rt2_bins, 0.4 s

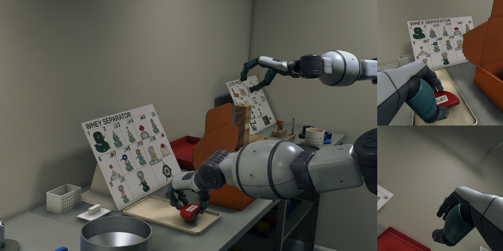R 739 -238 355, 67 -5 -74, 74 -6 67, 36, tips 21 30 154, 30 86 154, 6 86 154. L 710 369 53, 6 -46 -89, -99 9 -11, 45, tips 22 -25 153, 30 -86 154, 5 -94 155. Base. Camera 165 1702 645, 38 -89 -23, -91 -40 5

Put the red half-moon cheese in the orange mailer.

0 128 128 128 128 128 128 177 128 128 128 128 128 128 128 128 128 128 128 147 128 128 128 191 128 128 128 128 128 128 128 128 128 128 128 128
